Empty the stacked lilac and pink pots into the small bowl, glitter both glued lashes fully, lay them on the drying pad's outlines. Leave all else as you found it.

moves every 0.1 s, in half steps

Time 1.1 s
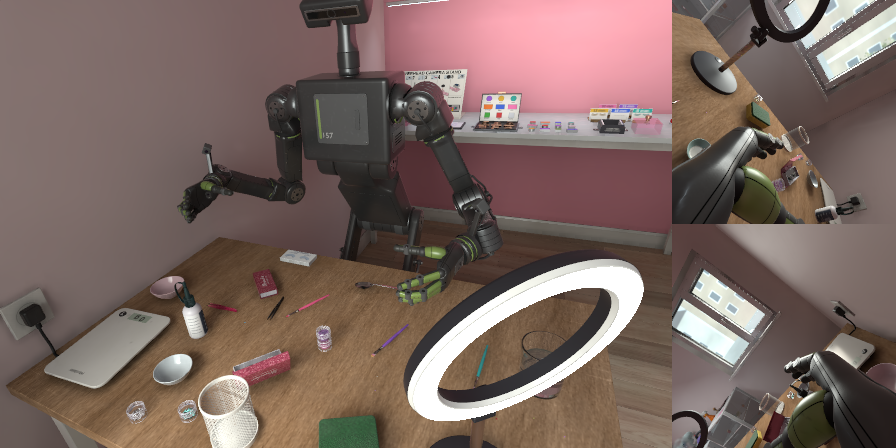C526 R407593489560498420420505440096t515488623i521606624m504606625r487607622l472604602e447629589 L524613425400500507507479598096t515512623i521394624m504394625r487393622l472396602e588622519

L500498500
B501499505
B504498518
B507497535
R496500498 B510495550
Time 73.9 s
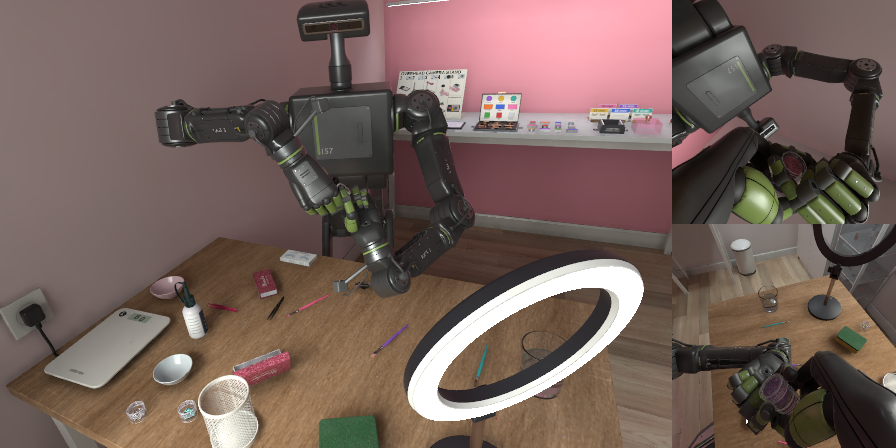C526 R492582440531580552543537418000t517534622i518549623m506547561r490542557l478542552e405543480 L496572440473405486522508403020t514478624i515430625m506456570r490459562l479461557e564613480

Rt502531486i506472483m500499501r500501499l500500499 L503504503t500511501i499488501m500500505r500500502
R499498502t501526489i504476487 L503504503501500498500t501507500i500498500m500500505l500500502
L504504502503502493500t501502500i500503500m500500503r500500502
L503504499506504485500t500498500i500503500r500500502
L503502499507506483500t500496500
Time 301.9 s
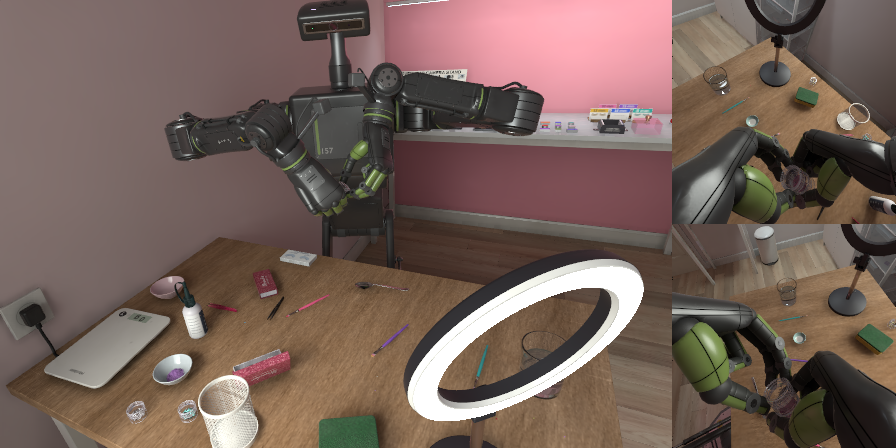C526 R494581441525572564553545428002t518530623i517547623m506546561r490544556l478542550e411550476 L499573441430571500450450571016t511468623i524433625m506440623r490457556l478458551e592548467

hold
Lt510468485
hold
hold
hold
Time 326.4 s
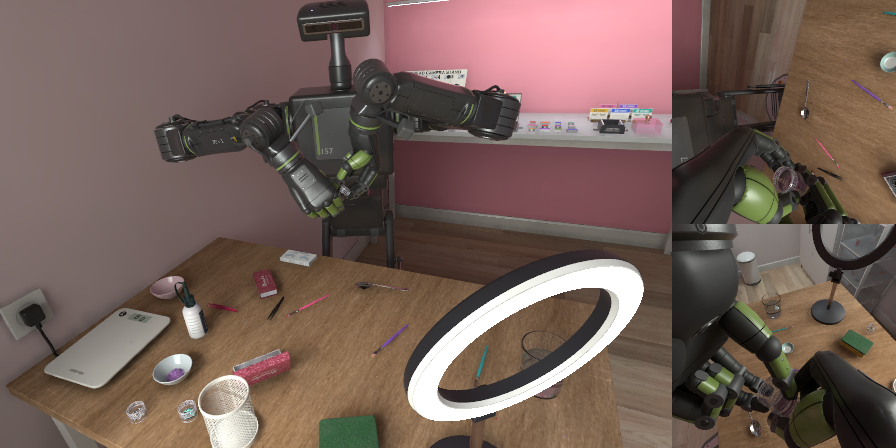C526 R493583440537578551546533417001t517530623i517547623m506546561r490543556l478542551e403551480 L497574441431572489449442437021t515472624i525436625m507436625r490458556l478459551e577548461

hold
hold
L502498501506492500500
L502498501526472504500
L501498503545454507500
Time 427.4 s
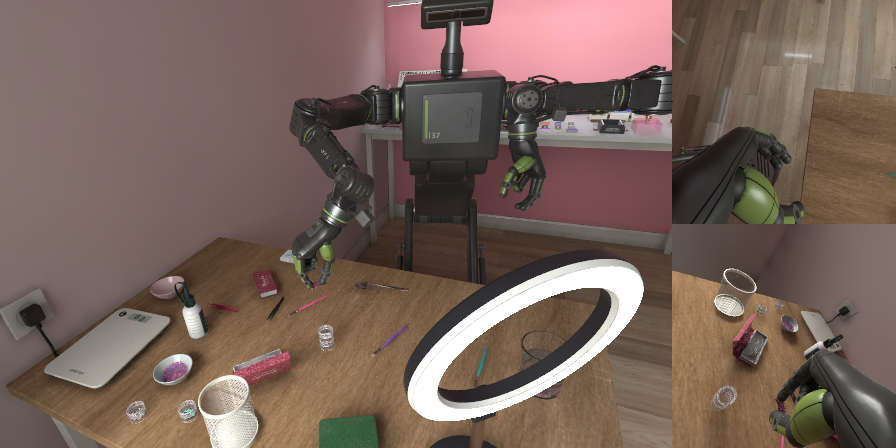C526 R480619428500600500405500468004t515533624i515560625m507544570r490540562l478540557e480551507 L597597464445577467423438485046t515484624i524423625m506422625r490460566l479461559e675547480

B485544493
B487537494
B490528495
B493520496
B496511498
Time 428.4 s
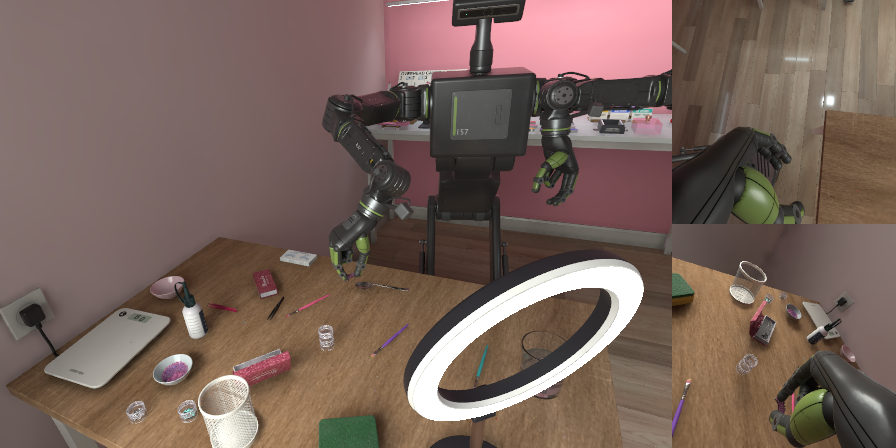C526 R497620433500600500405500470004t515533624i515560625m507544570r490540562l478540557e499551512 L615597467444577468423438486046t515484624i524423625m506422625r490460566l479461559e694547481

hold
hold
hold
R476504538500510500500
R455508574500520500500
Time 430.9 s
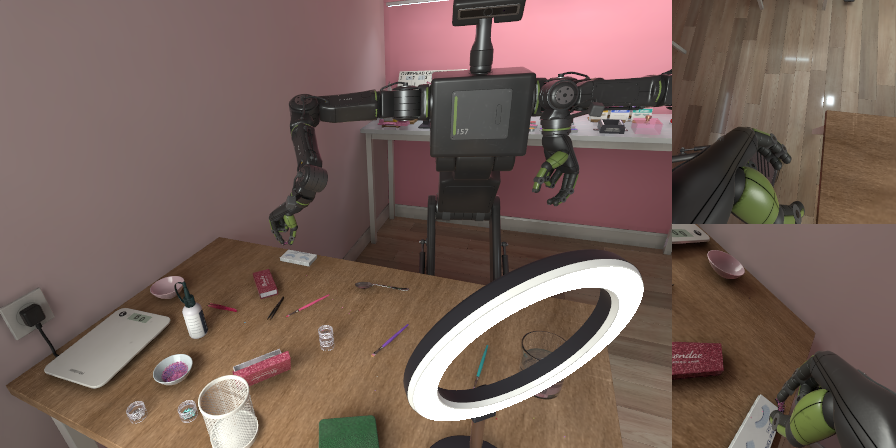C526 R450637507500600500407500537004t515533624i515560625m507544570r490540562l478540557e471557568 L615597467444577468423438486046t515484624i524423625m506422625r490460566l479461559e694547481

hold
R502498501
hold
hold
hold
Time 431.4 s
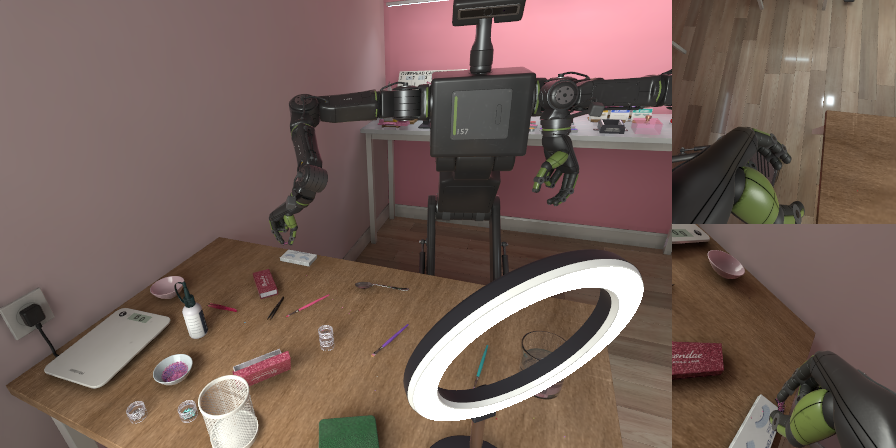C526 R450637507500600500407500537004t515533624i515560625m507544570r490540562l478540557e471557567 L615597467444577468423438486046t515484624i524423625m506422625r490460566l479461559e694547481

R504500502500502500500
R504504502500504500500
R503508499500504500500
R503508499499504502500
R504508500499506502500
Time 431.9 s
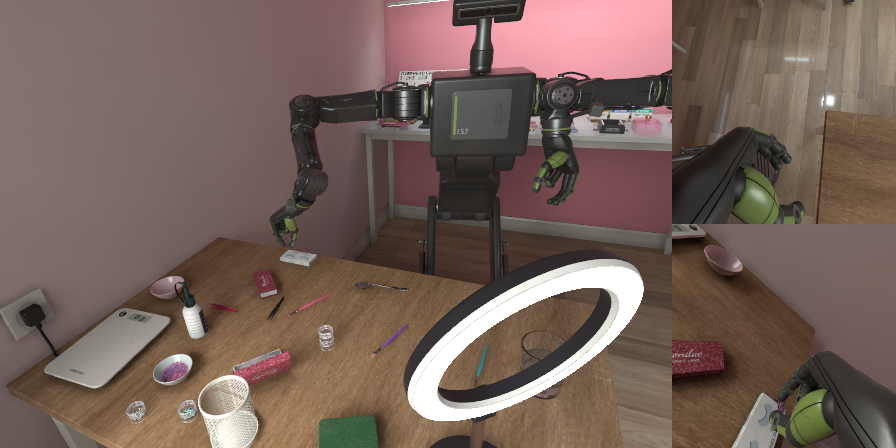C526 R451639507500600500408500540004t515533624i515560625m507544570r490540562l478540557e471557566 L615597467444577468423438486046t515484624i524423625m506422625r490460566l479461559e694547481

R504508500500506500500
R502508501500504500500
R502508501500504500500
R504506500
R504506500500502500500
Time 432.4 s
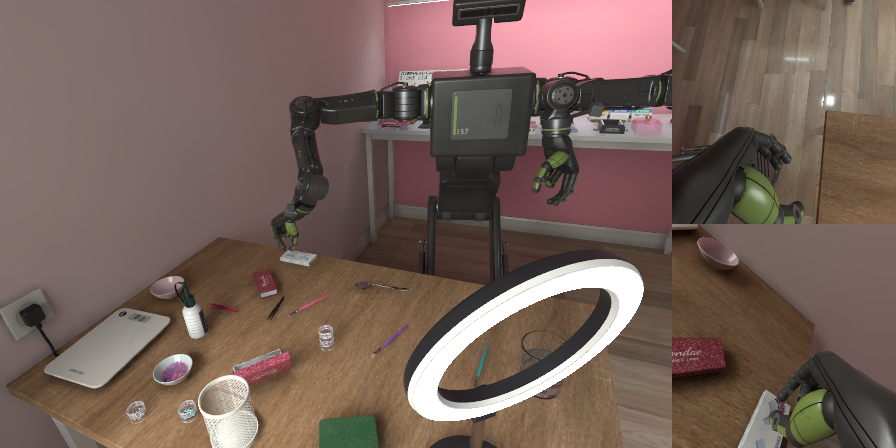C526 R451642507500600500410500544004t515533624i515560625m507544570r490540562l478540557e471558563 L615597467444577468423438486046t515484624i524423625m506422625r490460566l479461559e694547481

R502508501
R501508503
R501508503
R502506501
R502504501
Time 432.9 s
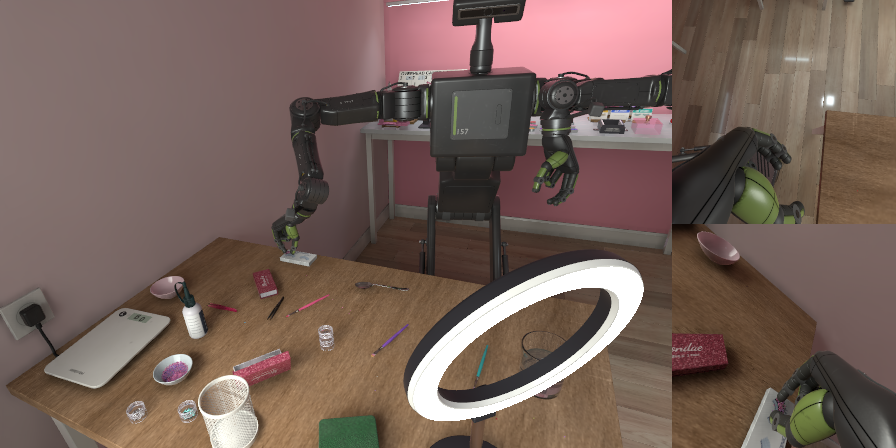C526 R451645507500600500411500545004t515533624i515560625m507544570r490540562l478540557e471559562 L615597467444577468423438486046t515484624i524423625m506422625r490460566l479461559e694547481

R502502501
R502502501
hold
R504500502
R504500502
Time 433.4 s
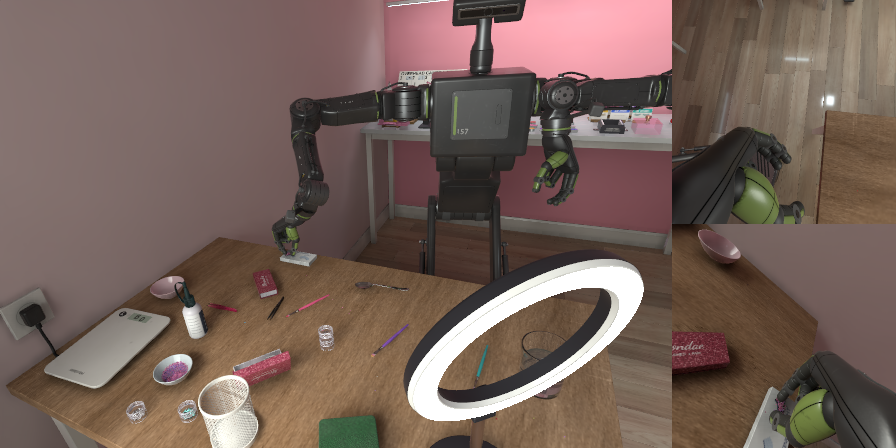C526 R451646506500600500411500545004t515533624i515560625m507544570r490540562l478540557e471559561 L615597467444577468423438486046t515484624i524423625m506422625r490460566l479461559e694547481

R501500503
R501500503
R502500501
R502496501
hold
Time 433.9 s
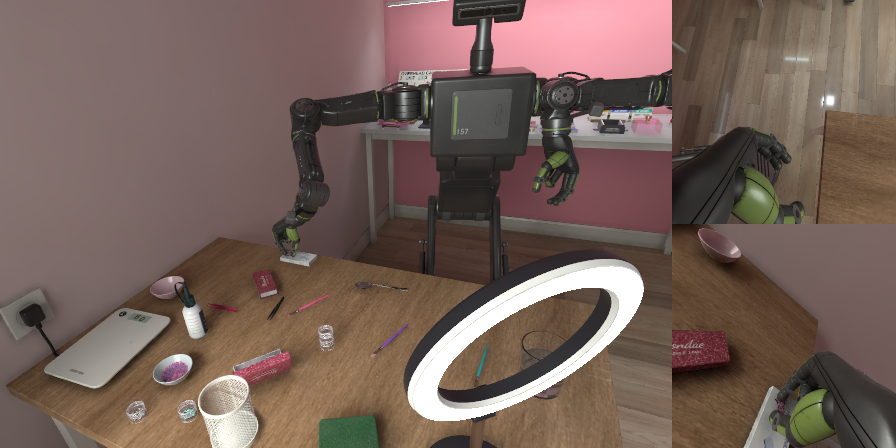C526 R451646506500600500410500545004t515533624i516560625m507544570r490540562l478540557e471559561 L615597467444577468423438486046t515484624i524423625m506422625r490460566l479461559e694547481

hold
hold
hold
hold
hold
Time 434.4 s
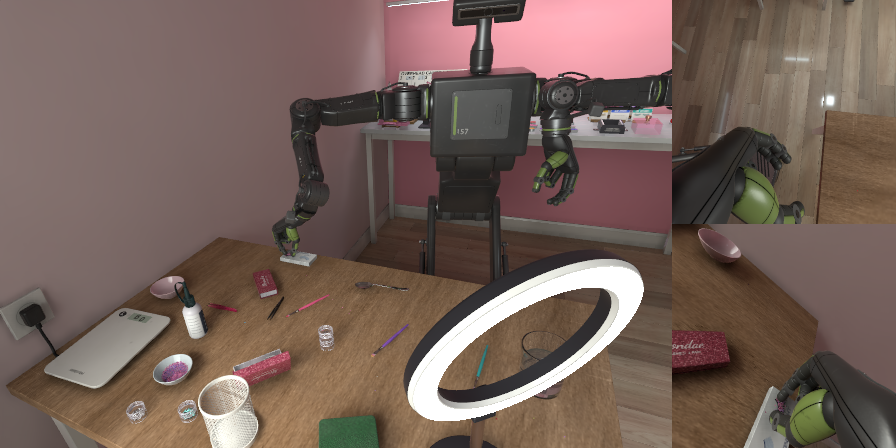C526 R451646506500600500410500545004t515533624i516560625m507544570r490540562l478540557e471559561 L615597467444577468423438486046t515484624i524423625m506422625r490460566l479461559e694547481

Rt500498500i501500500
Ri501500500
Rt501497500i499500500
Rt500497500i499500500
Rt500497500
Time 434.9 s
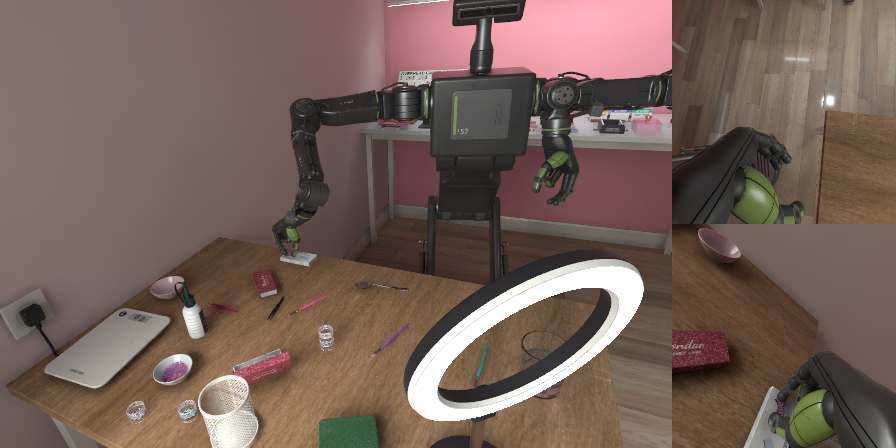C526 R451646506500600500410500545007t515530624i516560625m507543570r490540562l478540557e471559561 L615597467444577468423438486046t515484624i524423625m506422625r490460566l479461559e694547481

Rt499497500
Rt499497500
Rt499497500
Rt499497500
Rt499497500
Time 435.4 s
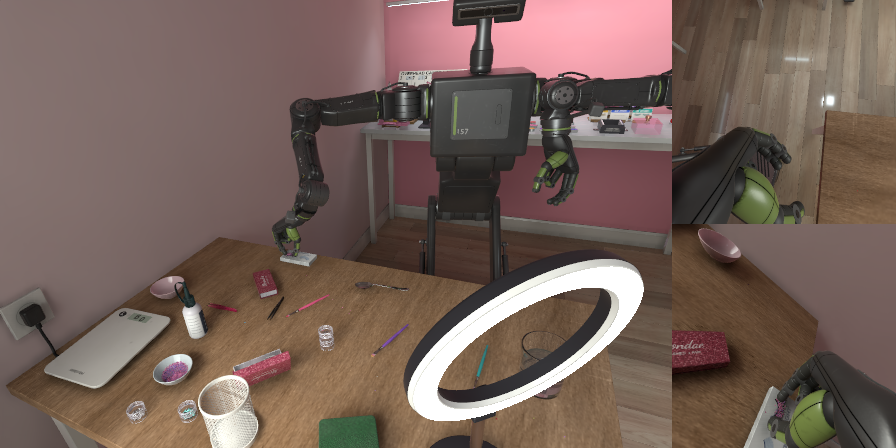C526 R451646506500600500411500545011t514526624i516560625m507543570r490540562l478540557e471559561 L615597467444577468423438486046t515484624i524423625m506422625r490460566l479461559e694547481

hold
Rt500499500
hold
hold
hold
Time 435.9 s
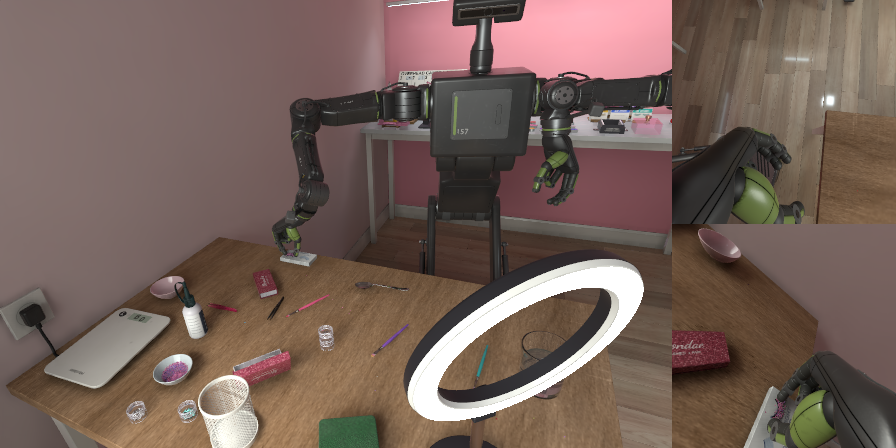C526 R451646506500600500411500545013t514524624i516560625m507543570r490540562l478540557e471559561 L615597467444577468423438486046t515484624i524423625m506422625r490460566l479461559e694547481

R502494501
Re500506504
R502494501
R504492502
R502490501
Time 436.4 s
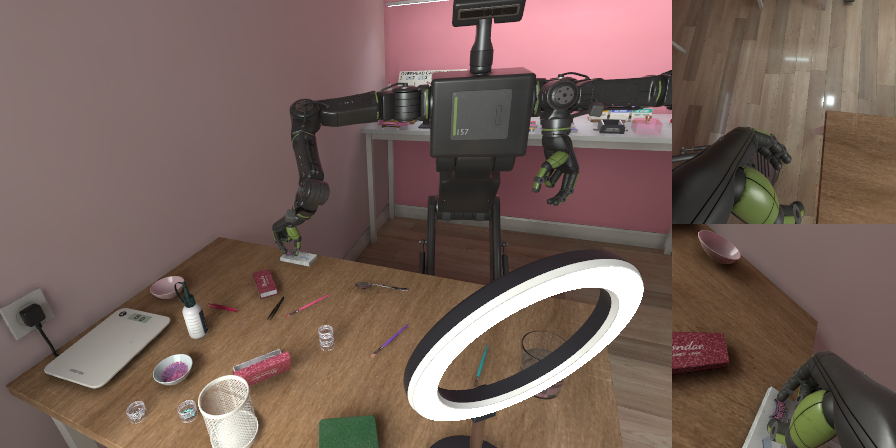C526 R451645506500600500410500545013t514524624i516560625m507543570r490540562l478540557e471560562 L615597467444577468423438486046t515484624i524423625m506422625r490460566l479461559e694547481

R502492501
R502492501
hold
R501496503
hold
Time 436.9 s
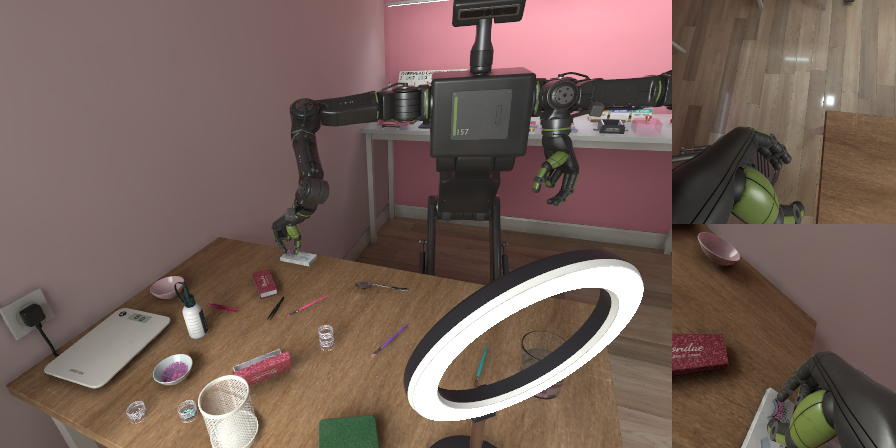C526 R451644507500600500410500545013t514524624i516560625m507543570r490540562l478540557e471560562 L615597467444577468423438486046t515484624i524423625m506422625r490460566l479461559e694547481

hold
hold
hold
hold
hold
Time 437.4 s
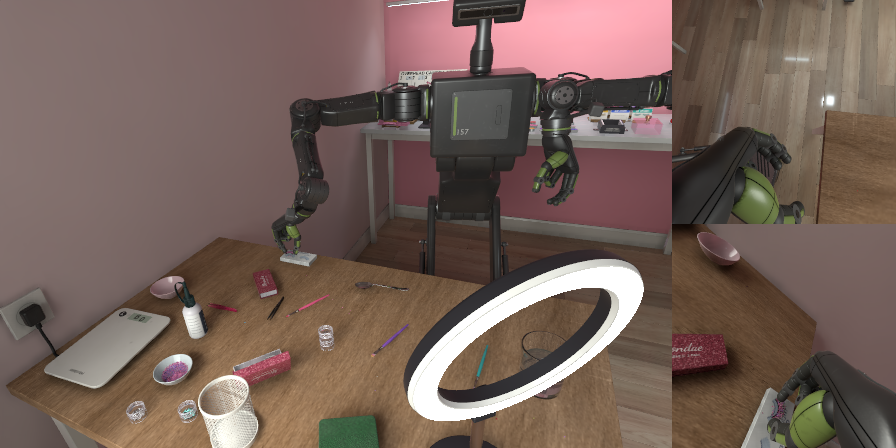C526 R451644507500600500410500545013t514524624i516560625m507543570r490540562l478540557e471560562 L615597467444577468423438486046t515484624i524423625m506422625r490460566l479461559e694547481

Rt500501501i500501500
Rt499501500
Rt499501500
Rt500502500
Rt500501500i500501500
Rt500501500
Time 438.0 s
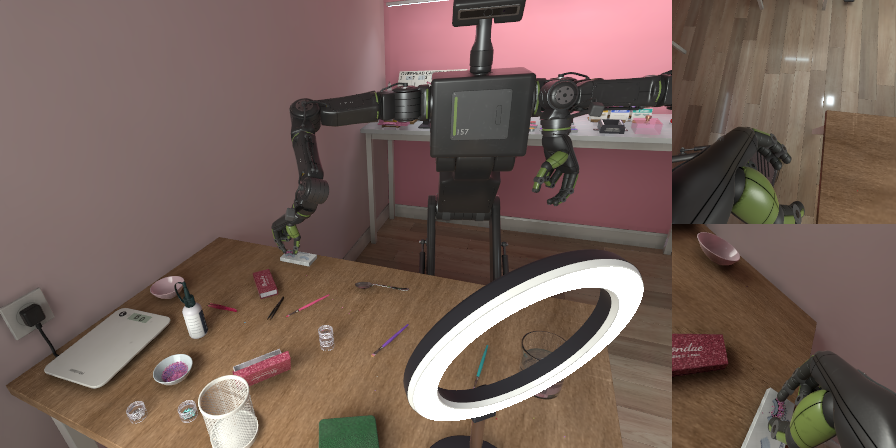C526 R451644507500600500411500545011t513526624i516561625m507543570r490540562l478540557e471560562 L615597467444577468423438486046t515484624i524423625m506422625r490460566l479461559e694547481

Rt500502500
hold
hold
Rt500502500
hold
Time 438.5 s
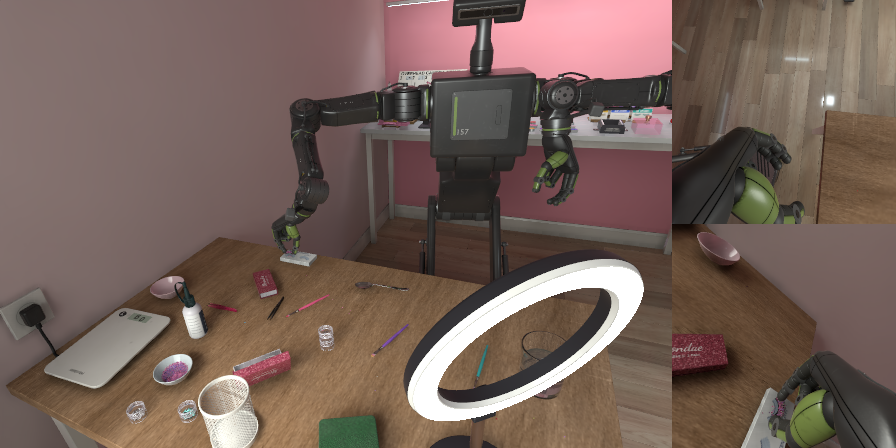C526 R451644507500600500410500545010t514528624i516561625m507543570r490540562l478540557e471560562 L615597467444577468423438486046t515484624i524423625m506422625r490460566l479461559e694547481

hold
Rt500502500
hold
hold
Rt501502500i500501500
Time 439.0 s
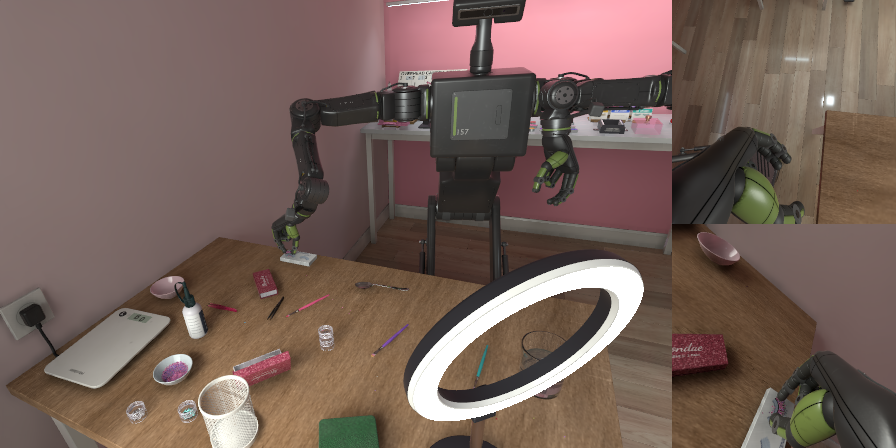C526 R451644507500600500410500545007t514530624i516561625m507543570r490540562l478540557e471560562 L615597467444577468423438486046t515484624i524423625m506422625r490460566l479461559e694547481

hold
Rt501502500
Rt500502500
Rt500502500i499501500
Rt500502500
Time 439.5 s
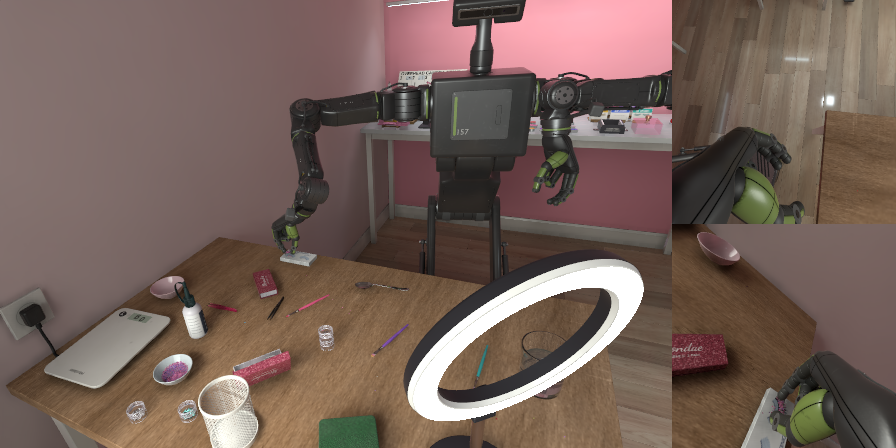C526 R451644507500600500410500545005t515533624i516562625m507543570r490540562l478540557e471560562 L615597467444577468423438486046t515484624i524423625m506422625r490460566l479461559e694547481

Rt500502500
Rt500503500i500501500
hold
Rt501503500
Rt501503499i500501500
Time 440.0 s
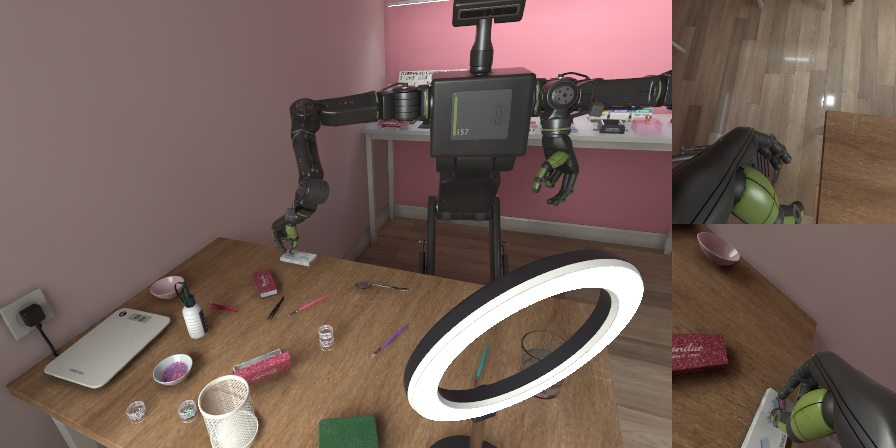C526 R451644507500600500410500545002t515536624i515564625m507543570r490540562l478540557e471560562 L615597467444577468423438486046t515484624i524423625m506422625r490460566l479461559e694547481

Rt500503499
Rt500504499i500501500
hold
Ri500501500
hold
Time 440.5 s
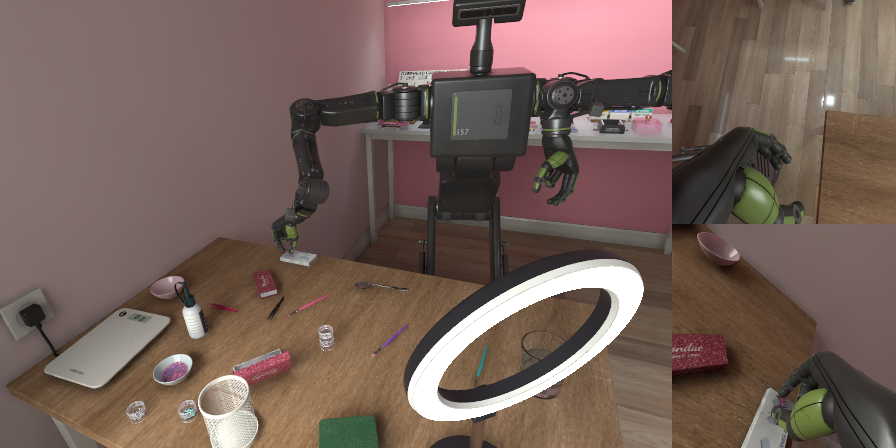C526 R451644507500600500410500545001t515539624i515566626m507543570r490540562l478540557e471560562 L615597467444577468423438486046t515484624i524423625m506422625r490460566l479461559e694547481

Ri500501500
hold
hold
hold
hold
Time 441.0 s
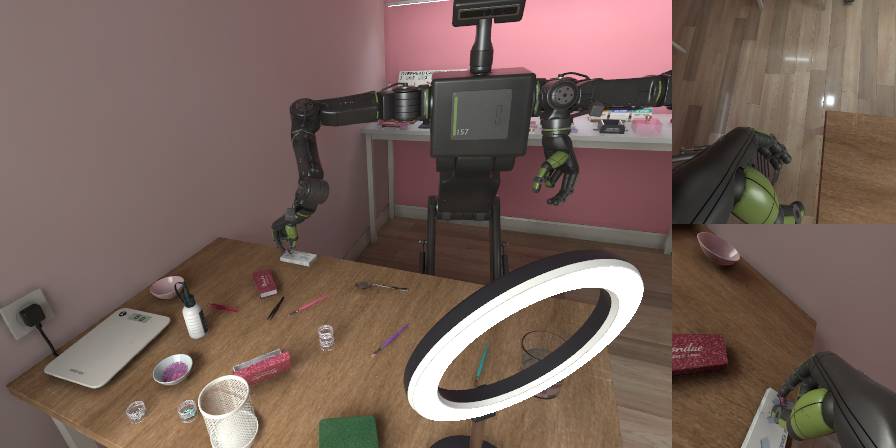C526 R451644507500600500410500545001t515540623i515568626m507543570r490540562l478540557e471560562 L615597467444577468423438486046t515484624i524423625m506422625r490460566l479461559e694547481

hold
hold
hold
Ri499507500
Ri498510499
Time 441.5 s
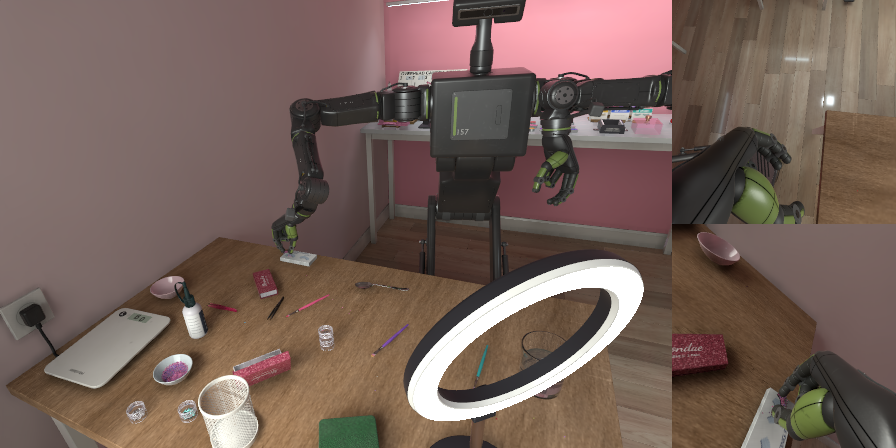C526 R451644507500600500410500545001t515540623i515569626m507543570r490540562l478540557e471560562 L615597467444577468423438486046t515484624i524423625m506422625r490460566l479461559e694547481

Ri498509499
Ri499507499
Ri500502500
Ri501495501
Ri501490501
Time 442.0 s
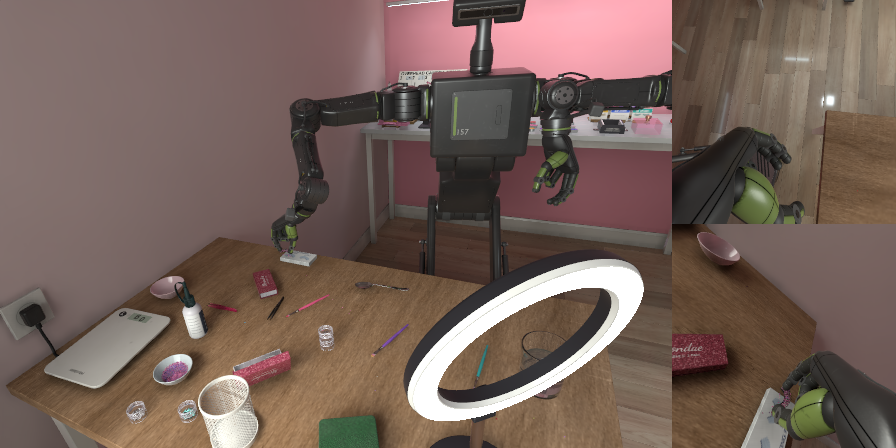C526 R451644507500600500410500545005t515541623i514578625m507543570r490540562l478540557e471560562 L615597467444577468423438486046t515484624i524423625m506422625r490460566l479461559e694547481

Rt500501500i503494500
Rt501507498i506495499
Ri506500499
Ri506503499
Rt501506498i506504498
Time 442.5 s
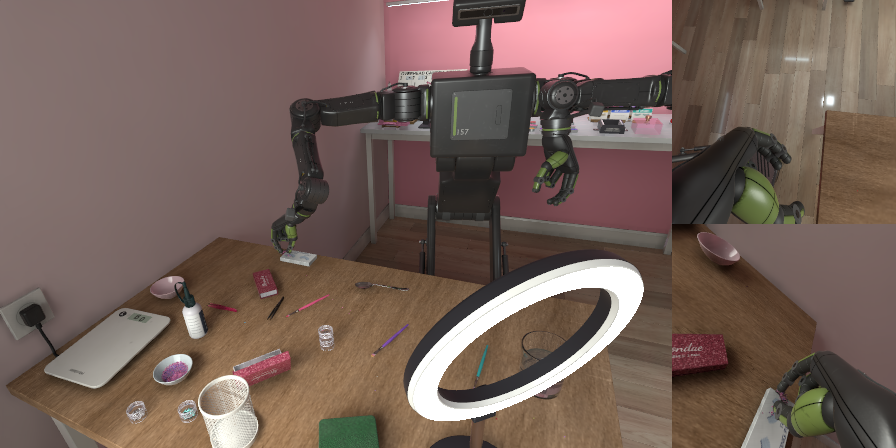C526 R451644507500600500410500545000t516546622i521572625m507543570r490540562l478540557e471560562 L615597467444577468423438486046t515484624i524423625m506422625r490460566l479461559e694547481

Rt501506498i506504499
Rt500506498i503504500
Rt500502500i498501502
Rt500498501i496499502
Rt500496501i496497501
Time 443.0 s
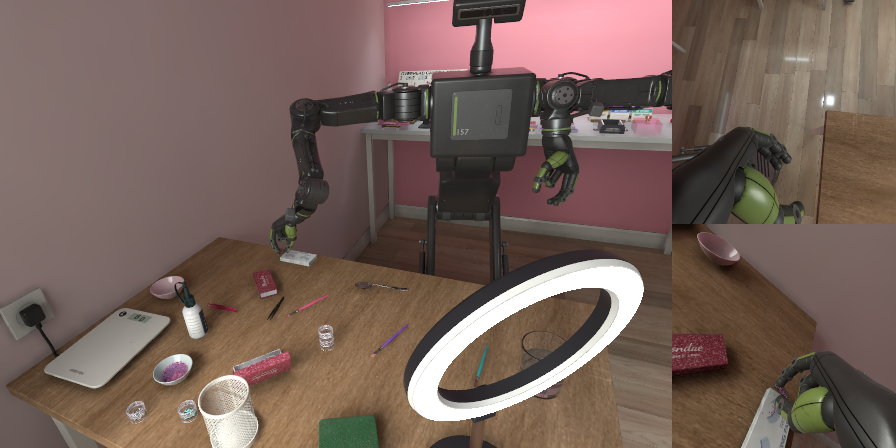C526 R451644507500600500410500545000t516551621i524577625m507543570r490540562l478540557e471560562 L615597467444577468423438486046t515484624i524423625m506422625r490460566l479461559e694547481

hold
hold
Ri499499500
hold
hold
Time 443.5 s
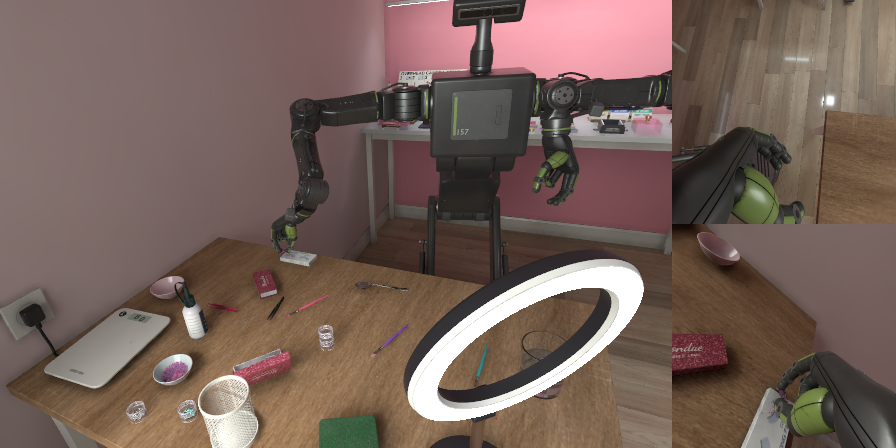C526 R451644507500600500410500545000t516548621i521574626m507543570r490540562l478540557e471560562 L615597467444577468423438486046t515484624i524423625m506422625r490460566l479461559e694547481

hold
Ri500499499
Ri500498499
Rt500499501
Ri500498500
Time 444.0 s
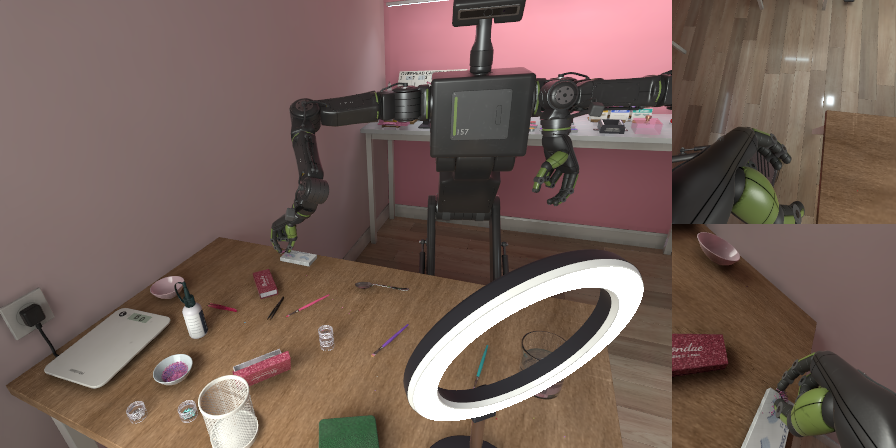C526 R451644507500600500410500545000t516547622i521574625m507543570r490540562l478540557e471560562 L615597467444577468423438486046t515484624i524423625m506422625r490460566l479461559e694547481

hold
Rt500501500i501499501
Rt500502499i501501501
Rt500503499
Rt500502499i499502500
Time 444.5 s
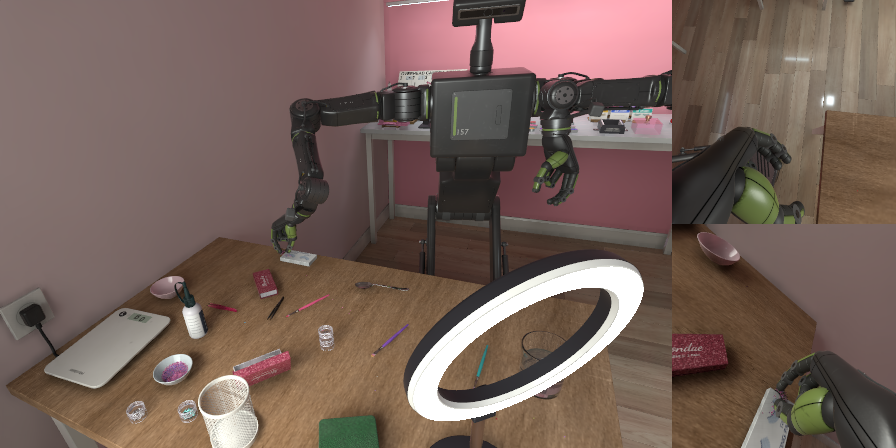C526 R451644507500600500410500545000t516548622i522573626m507543570r490540562l478540557e471560562 L615597467444577468423438486046t515484624i524423625m506422625r490460566l479461559e694547481

Ri499501500
Rt500499500i499500499
Ri499499499
Ri499498498
Ri500498499
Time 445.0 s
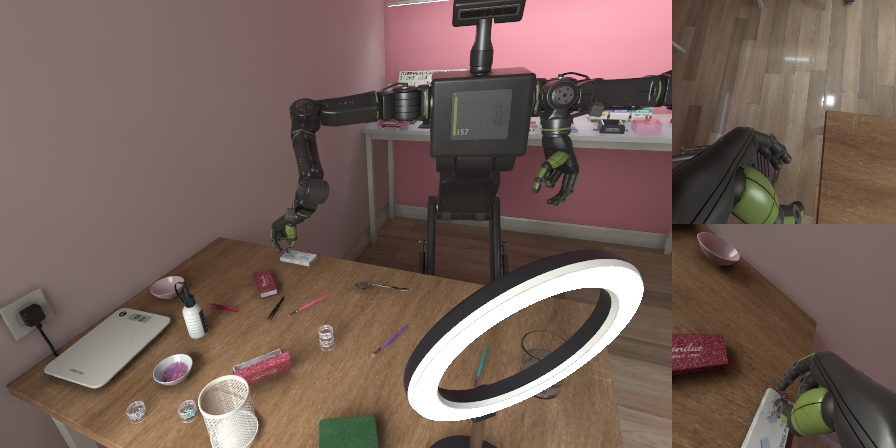C526 R451644507500600500410500545000t516547622i520574625m507543570r490540562l478540557e471560562 L615597467444577468423438486046t515484624i524423625m506422625r490460566l479461559e694547481

Ri501498500
Ri502498501
Rt501502500i502498502
hold
Rt500503499i499501501
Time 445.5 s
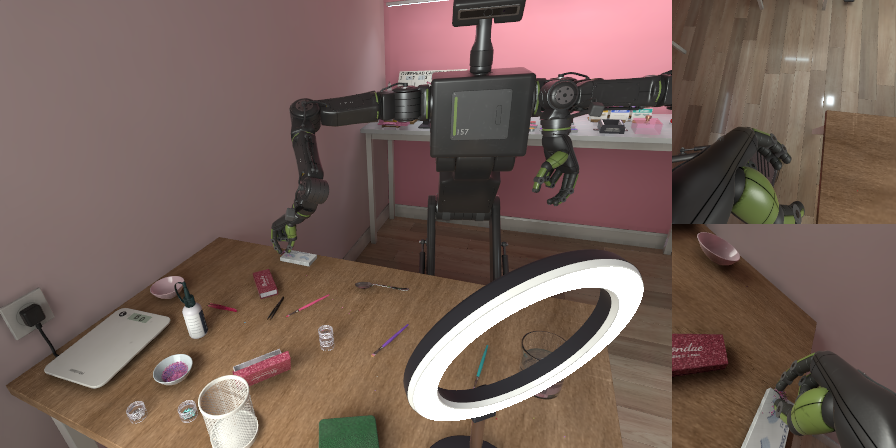C526 R451644507500600500410500545000t516547622i523573626m507543570r490540562l478540557e471560562 L615597467444577468423438486046t515484624i524423625m506422625r490460566l479461559e694547481

Rt500502499i498502500
Rt500501499i497502499
Rt500499499i497503498
Rt499498500i497504498
Rt499498500i499501498
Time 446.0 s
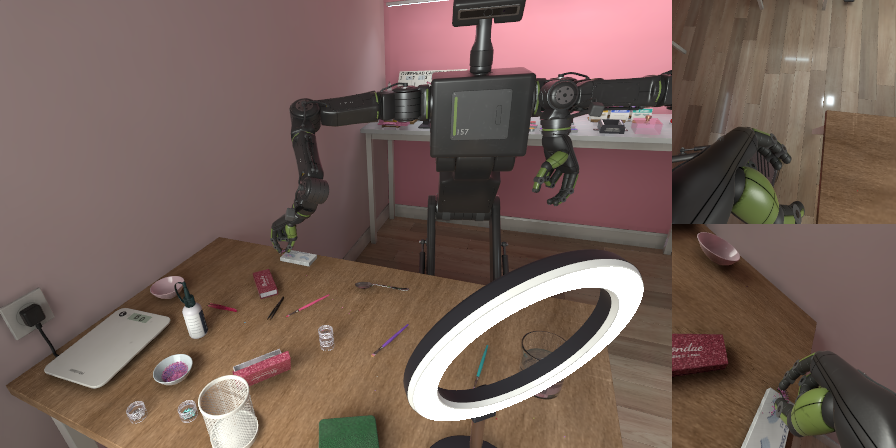C526 R451644507500600500410500545000t516548621i519576625m507543570r490540562l478540557e471560562 L615597467444577468423438486046t515484624i524423625m506422625r490460566l479461559e694547481

Rt500499501i502499500
Ri503497501
hold
hold
hold
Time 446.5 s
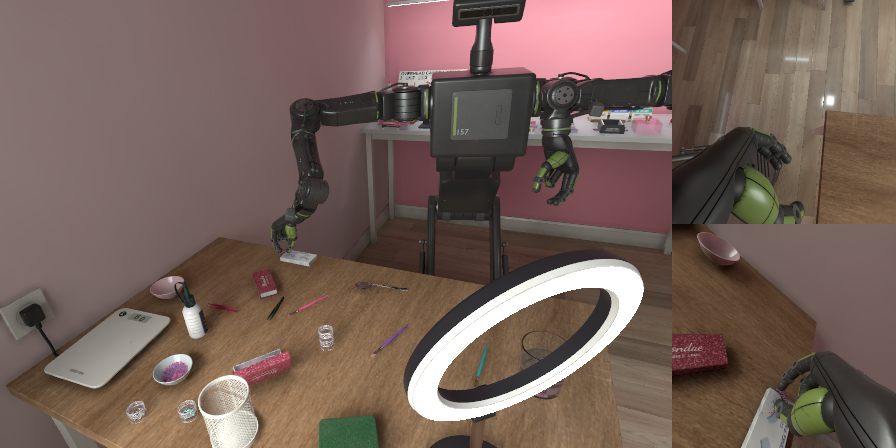C526 R451644507500600500410500545000t516547622i521574625m507543570r490540562l478540557e471560562 L615597467444577468423438486046t515484624i524423625m506422625r490460566l479461559e694547481

hold
hold
hold
R504496502
R504496500
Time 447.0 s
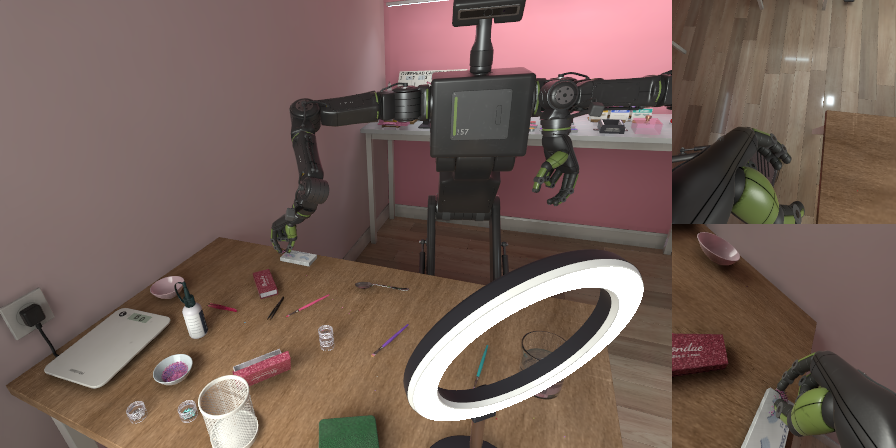C526 R451644507500600500410500545000t516547622i521574625m507543570r490540562l478540557e471560562 L615597467444577468423438486046t515484624i524423625m506422625r490460566l479461559e694547481

R507498499
R507498499
hold
hold
hold
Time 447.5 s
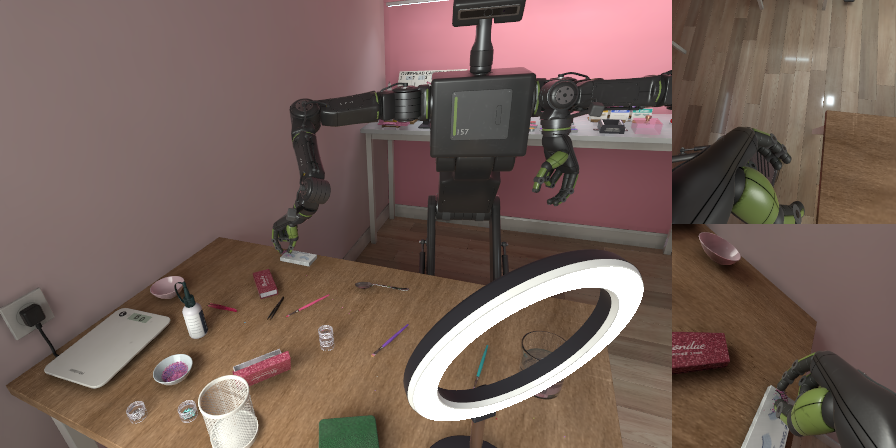C526 R452644506500600500411500545000t516547622i521574625m507543570r490540562l478540557e471560562 L615597467444577468423438486046t515484624i524423625m506422625r490460566l479461559e694547481

R503496499500512500500
R503498497500522500500
R506498496500526500500
R505498498500528500500
R504496495499528502500
